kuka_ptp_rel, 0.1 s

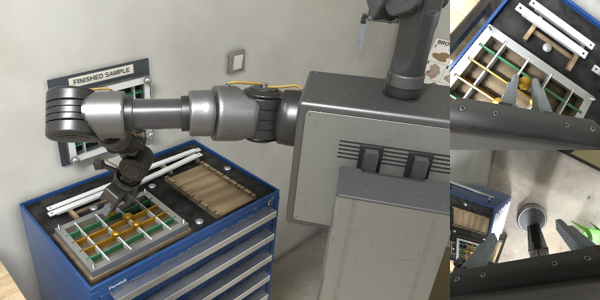R joints 143 -10 -117 69 -78 62 162, 488 12 497, 0 0 -100, 0 -100 0, 110. L joints 79 118 -120 124 -46 -46 -15, 133 681 69, 9 50 -86, 98 -19 -1, 24. Torso joints 931. Base. Camera -797 114 850, 85 22 -49, 26 -96 3

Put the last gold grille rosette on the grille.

L: PTP_REL {A1 0.45, A2 0.92, A3 -1.55, A4 -0.10, A5 2.06, A6 -0.26, A7 -2.06}
L: GRIP(0.1)
